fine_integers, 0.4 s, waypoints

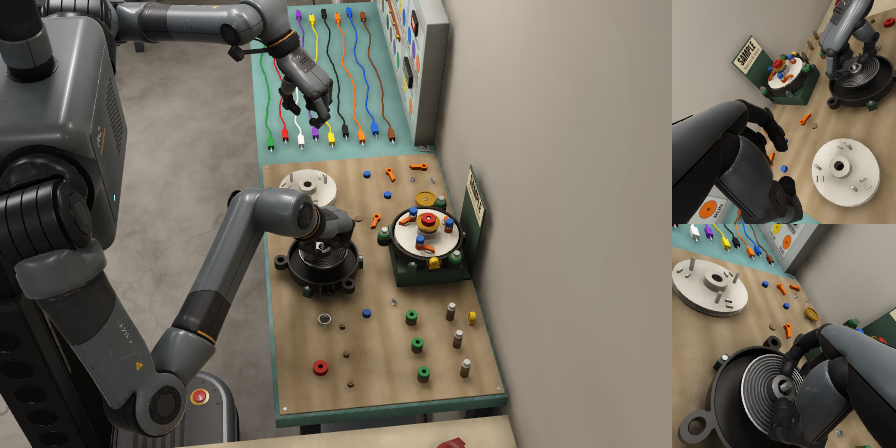R 451 7 55, 0 0 -100, 76 65 0, 11, tips 16 27 108, 26 65 110, 6 45 63, -14 43 56. L 439 255 160, 0 -1 -100, -77 64 0, 16, tips 17 -24 107, 26 -69 109, 6 -44 75, -13 -41 67. Base. Camera 367 -922 1148, 7 67 -74, 99 -10 1
45118,718,5514,-13115,-28518,31,1130,1645,2737,10821,2563,6546,10961,560,4489,6284,-1359,4312,5598,43855,25452,15951,13377,-28385,77,1615,1740,-2355,10709,2595,-6856,10870,560,-4385,7456,-1314,-4067,6683,0,0,0

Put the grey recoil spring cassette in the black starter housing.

45143,739,4126,-13113,-28518,21,0,2264,5507,9199,2362,3834,8960,560,4473,6262,-1346,4277,5548,43845,25446,15956,13378,-28386,75,1661,1733,-2266,10748,2615,-6869,10877,560,-4454,7520,-1306,-4085,6695,4,0,-2
